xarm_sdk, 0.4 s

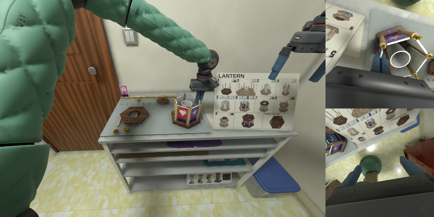R 561 -356 321, 0 0 -100, 0 -100 0, 110. L 675 -99 129, 0 0 -100, -19 98 0, 3. Base. Camera 147 10 447, 80 14 -59, 16 -99 0
right.set_servo_cartesian([560.9, -355.8, 320.5, 180.0, 0.1, -0.1])
right.set_gripper_position(850)
left.set_servo_cartesian([674.6, -98.8, 129.1, 179.9, 0.1, -169.0])
left.set_gripper_position(23)
base.move(0.0, 0.0, 0.0)

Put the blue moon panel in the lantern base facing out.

right.set_servo_cartesian([561.2, -355.8, 320.4, 180.0, 0.2, 0.0])
left.set_servo_cartesian([674.2, -98.5, 117.8, 179.9, 0.0, -169.0])
left.set_gripper_position(0)
